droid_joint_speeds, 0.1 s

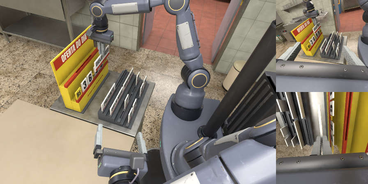R joints -9 27 -13 75 -15 77 101, 527 -277 276, 3 -1 -100, 98 -18 3, 4. L joints 40 -2 3 117 55 93 31, 336 210 367, 25 -95 -19, -92 -16 -37, 110. Torso joints 542. Base. Camera 287 468 829, 3 -68 -73, -99 -13 8

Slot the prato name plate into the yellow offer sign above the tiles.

[0.02, 0.56, 0.03, -0.91, 0.10, 0.32, -0.03, 1.00, 0.00, -0.01, 0.00, 0.00, 0.00, 0.00, 0.00, 0.00, 0.000, 0.000, 0.000, 0.00]
